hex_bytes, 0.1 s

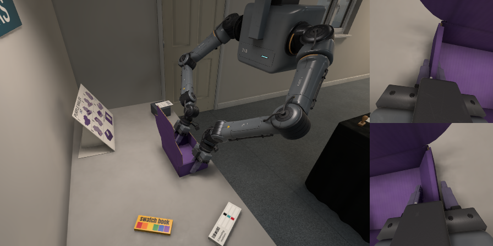R -52 727 911, -47 85 -25, -42 3 90, 45. L 48 734 700, -46 86 -22, -43 0 90, 14. Base. Camera 760, 1 55 84, 100 -2 0

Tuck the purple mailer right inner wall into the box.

7FD81A80E7DB80A7ECC15800800800800800800DF7800800800
